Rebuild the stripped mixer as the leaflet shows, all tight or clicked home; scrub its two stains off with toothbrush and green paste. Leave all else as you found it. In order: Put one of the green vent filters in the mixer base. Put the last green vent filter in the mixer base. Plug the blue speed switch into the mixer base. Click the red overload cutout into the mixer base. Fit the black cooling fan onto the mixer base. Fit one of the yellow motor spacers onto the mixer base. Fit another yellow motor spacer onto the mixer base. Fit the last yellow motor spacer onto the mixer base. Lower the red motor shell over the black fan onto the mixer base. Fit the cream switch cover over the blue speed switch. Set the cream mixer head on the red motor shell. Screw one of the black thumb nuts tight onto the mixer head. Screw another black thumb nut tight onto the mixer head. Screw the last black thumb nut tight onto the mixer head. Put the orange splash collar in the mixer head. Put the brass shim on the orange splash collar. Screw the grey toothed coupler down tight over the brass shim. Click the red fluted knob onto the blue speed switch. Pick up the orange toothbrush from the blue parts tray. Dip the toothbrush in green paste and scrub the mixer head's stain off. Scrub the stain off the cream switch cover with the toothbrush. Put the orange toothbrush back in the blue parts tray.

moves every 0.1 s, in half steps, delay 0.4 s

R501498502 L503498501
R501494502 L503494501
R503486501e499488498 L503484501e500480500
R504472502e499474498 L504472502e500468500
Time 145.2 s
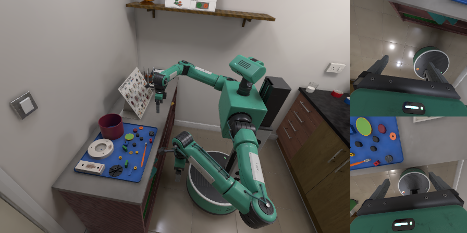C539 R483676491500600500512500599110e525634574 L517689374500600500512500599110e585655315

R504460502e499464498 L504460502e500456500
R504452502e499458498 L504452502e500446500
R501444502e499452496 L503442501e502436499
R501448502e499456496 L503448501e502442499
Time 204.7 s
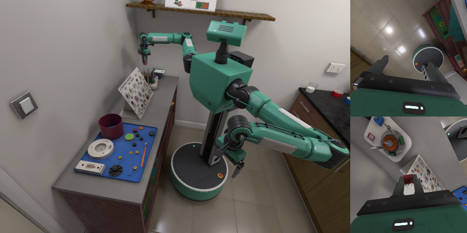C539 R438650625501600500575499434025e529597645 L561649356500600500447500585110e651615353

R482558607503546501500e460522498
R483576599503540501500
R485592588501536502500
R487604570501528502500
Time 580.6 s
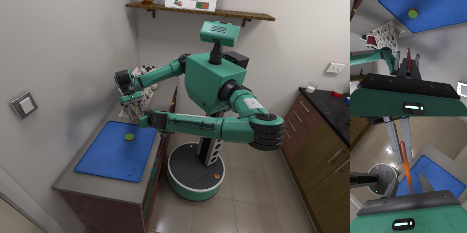C539 R458646425532587462423501436058e438651523 L464640418445550567422498437011e576584345

L502498503434558580500e496502501
R502498503501500502500 L501500504435558581500e496502501
L501498504435560581500e493506500
L501498502434560580500e493506500
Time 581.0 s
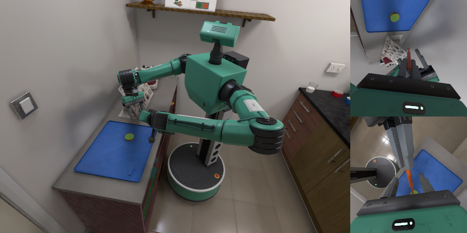C539 R459645423522594473423500436058e434639520 L464640418445549568424437484011e576587344

R501500502 L501498502434558580500e496500501
L501498502435558581500e494500502
L502498503434558580500e496502501
L502498503434560580500e493506500
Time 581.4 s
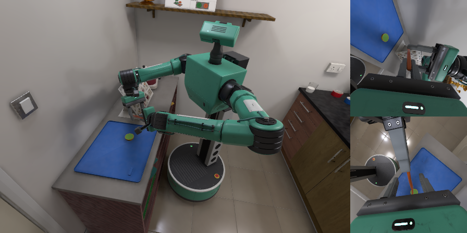C539 R459645423521594475423500436058e434635519 L464640418445549568480414546011e576588344

L501498504434560580500e493502500
L499498503448546562500e497500499
L501498502477522530500
hold
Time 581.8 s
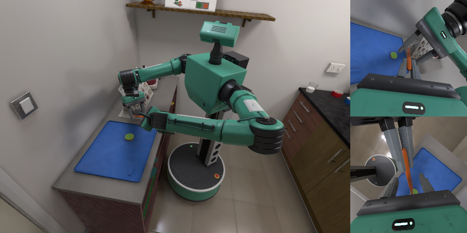C539 R459645423521594475423500436058e434635519 L464640418446550567551455574011e576587344

hold
hold
R486512522500500500468
R469526543503502501500
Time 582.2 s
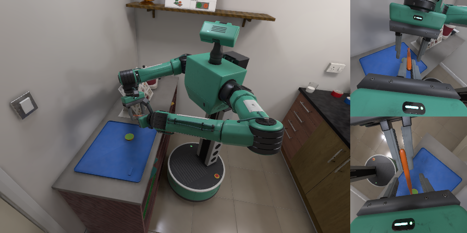C539 R459645423521594475423500436058e434635519 L464640418446550568578499563011e576588344

R463532552
R463532552
R464532549502502499500
R467528544
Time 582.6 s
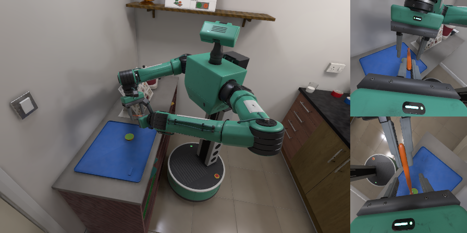C539 R458646424521595475423501436057e434636521 L464640418446550568578499563011e576588344

R482516527
R495504511501500502500
hold
hold
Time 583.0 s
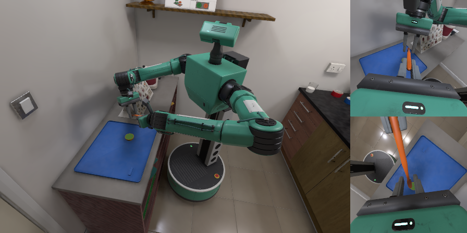C539 R449655436521595476422502438026e432640533 L464640418446550568578499563011e576588344

hold
hold
hold
R501496502
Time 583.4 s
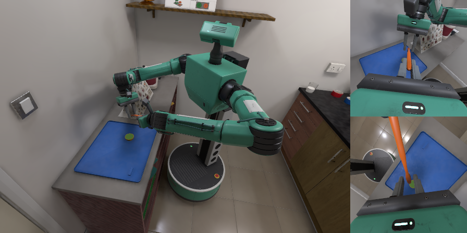C539 R447656438521595477422502438026e432641537 L464640418446550568578499563011e576588344

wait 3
R499498503500500500474
hold
R502498503
hold
hold
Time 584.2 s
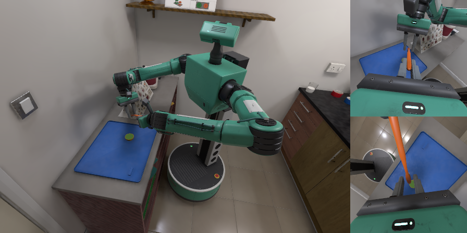C539 R447656438521595477422502438026e432641537 L464640418446550568578499563011e576588344

hold
R501498502 L501498502498498501531
hold
hold
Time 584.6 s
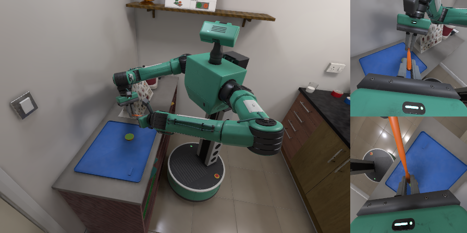C539 R447656438521595477422502438011e432641537 L464640418446550568578499563011e576588344

hold
L512490489
L531472467
L545460449
L550456446e567498495
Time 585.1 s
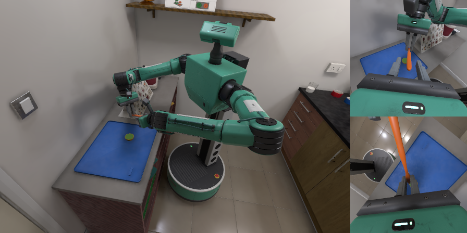C539 R447656438521595477422502438011e432641537 L464640418445550567577500563042e576588344

L549456447
L546456447
L535466459
L516484481
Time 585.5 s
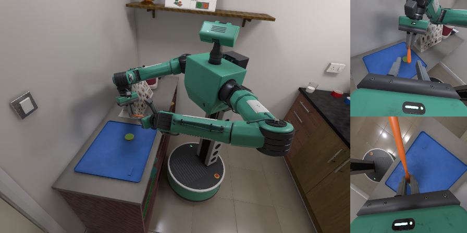C539 R447656438521595477422502438011e432641537 L469636411445550567577500563042e585588342

hold
hold
L501498504
R498510508495482506500 L517502496499496491500
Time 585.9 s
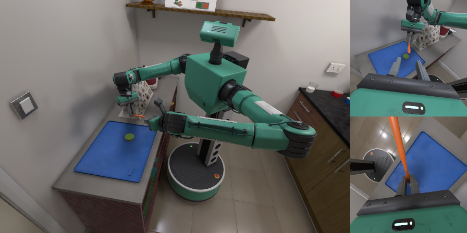C539 R447656438521595477422502438011e432641537 L479627400445550567577500563042e599589342

R490532517490452517500 L540510480499490474500
R484552526487426526500 L565520465498480458500
R479562529486412532500 L590530450496468445500
R477566530486406532500 L605534440494460439500
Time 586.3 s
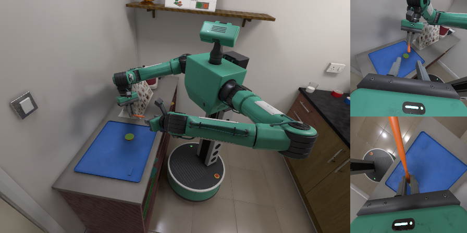C539 R447656438521595477422502438011e432641537 L479627399445550567577499563042e600589342

R480568531488404532500 L611536436491454438500
R477572530491402533500 L613536435487450439500
R476572529493402532500 L613536432485446440500
R477572530493404532500 L613534432483442444500
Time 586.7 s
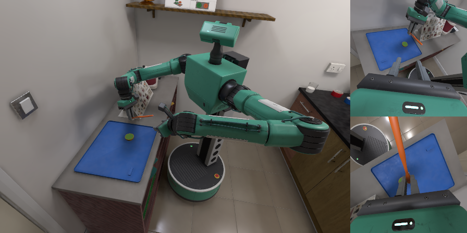C539 R443666442515596477462485409011e433644543 L492631391452565559564480574042e610584345

R477574530494404531500 L615534431479440449500
R477580530497402531500 L614532433475440454500
R479584529499404530500 L613530435473440458500e545574505
R481578525501420526500 L598524442473446465500
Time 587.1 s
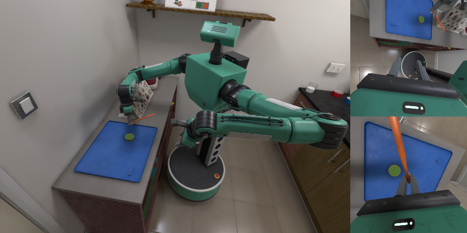C539 R438682449508597479537478410011e434647552 L516639377469587538520467592042e626585349

R488566518502444518500 L576518455477458474500
R492544510501468509500 L548510472484474484500
R497518507499486503500 L522504490
L507500500498498497500
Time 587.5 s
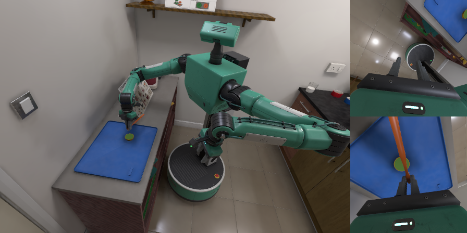C539 R433700455500598480591491459011e435649559 L540646362489599513468484593042e639598351

L503498505
R501498502
R503510501
R504530499500502500500
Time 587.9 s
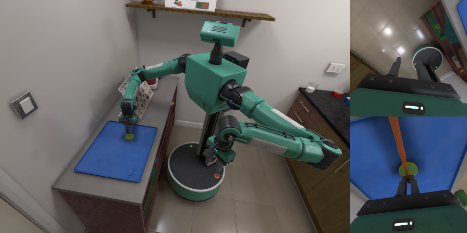C539 R431710457497598480599500486011e437651561 L551649355500600501448499585042e642614351

R503538501
R500528500
R501516502
hold
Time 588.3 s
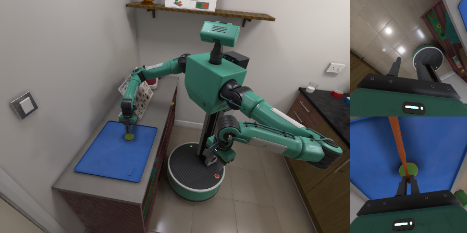C539 R431711457498598480599500486011e437651561 L551649355501600501448500585042e642613351

hold
R501500497
R503500493
R504500499
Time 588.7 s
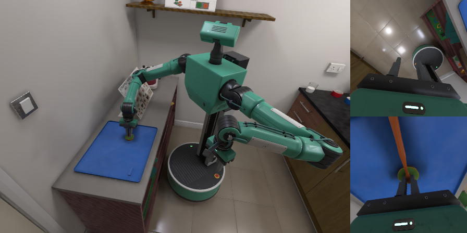C539 R432717457497598480599500485011e438654561 L551649355501600501448500585042e642613351

R503500508
R502500513
R502500513
R499500506
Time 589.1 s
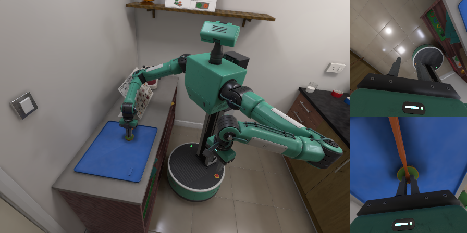C539 R432717456497598480599500485011e438654560 L551649355501600501448500585042e642613351

R496500498
R494500492
R496500491
R497500499
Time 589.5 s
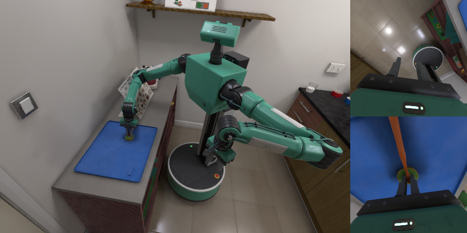C539 R432717457497598480599500485011e438654562 L551649355501600501448500585042e642613351

R498500508
R502500513
R504500512
R503500505
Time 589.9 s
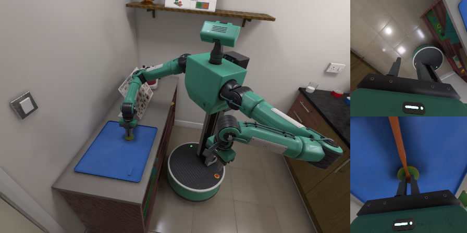C539 R431717456497598480599500485011e438654560 L551649355501600501448500585042e642613351

R502500496
hold
hold
hold
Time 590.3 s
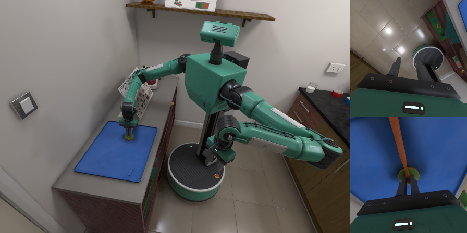C539 R431717458497598480599500485011e438654562 L551649355501600501448500585042e642613351

R501468504
R500432507
R501400516
R503386529500498500500
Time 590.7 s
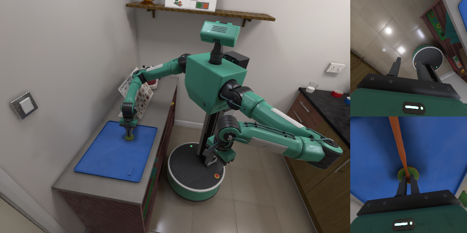C539 R432717457497598480599500485011e438654561 L551649355501600501448500585042e642613351

R502382545
R502386559502496499500e492438549
R502394574502494499500
R503402585502494499500
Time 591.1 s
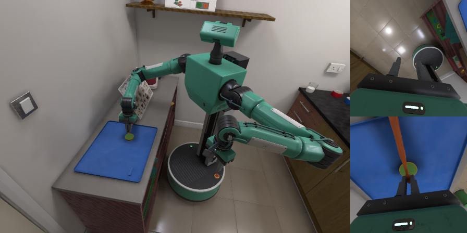C539 R432705458497598480599500485011e436649563 L551649355501600501448500585042e642613351

R504414597500494500500
R504424604500494500500
R504434611502494499500
R503440617502492499500
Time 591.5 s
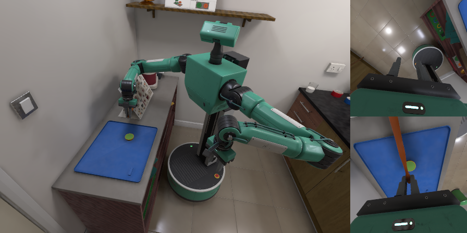C539 R432680470497598480599500488011e435637574 L551649355501600501448500585042e642613351

R505450620502492499500
R505456623502492499500
R506464625502492499500
R505470628502492499500
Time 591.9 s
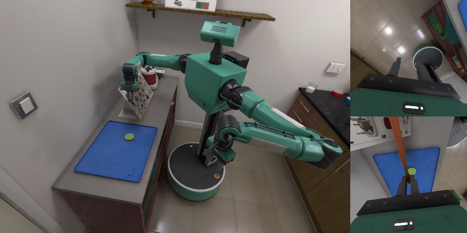C539 R433663492498598480600500493011e442627594 L551649355500600501448500585042e642613351

R505474628500492500500
R504478626500492500500
R505482628502492499500
R505486628502492499500e613464555
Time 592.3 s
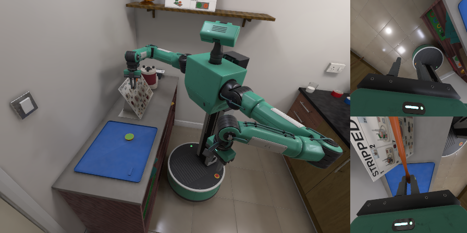C539 R433654518500598481600500499011e458618617 L551649355501600501448500585042e642613351

R505490628501492502500e609472542
R505492628501492502500e602478532
R505494628502492499500
R507498626502492499500
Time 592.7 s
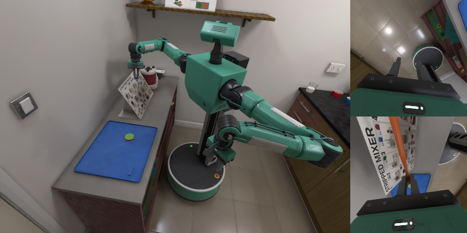C539 R434649542501598480600500504011e483608635 L551649356501600501448500585042e642612351

R504502626502492499500
R505504628500492500500e566494508
R505506628501492502500e554498504
R505508628501492502500e546500503
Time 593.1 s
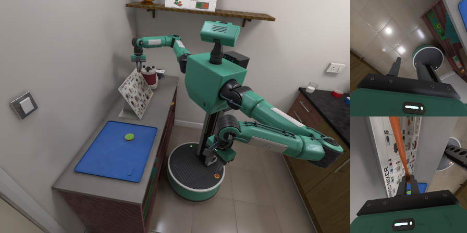C539 R435647574502598480599500511011e507602642 L551649356501600501448500585042e642612351

R505512628502490499500e533500502
R504514626502490499500e524498500
R502516627503492501500e514498500
R504520626501492502500e506506501
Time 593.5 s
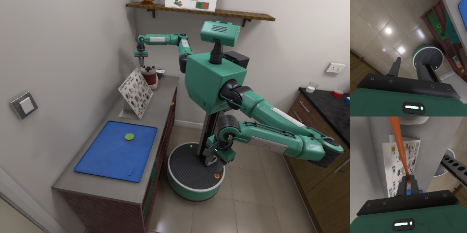C539 R436649602503598480599501517011e522600644 L551649356501600501448500585042e642612351

R504524626501492502500e498508501
R505526623500492500500e488508501
R504530619502492499500e478508500
R502536608503494501500e470512502
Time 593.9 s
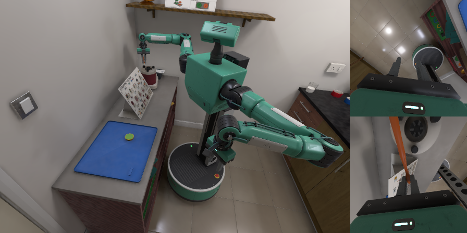C539 R437652629504598481597500523011e528600645 L551649356501600501448500585042e642612351

R501538582503494501500
R500534553
R500520524
hold
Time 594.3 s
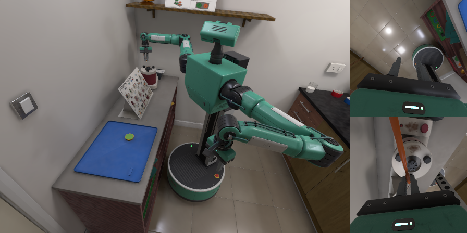C539 R438658656505598480596501529011e526602645 L551649356501600501448500585042e642612351

hold
hold
hold
hold
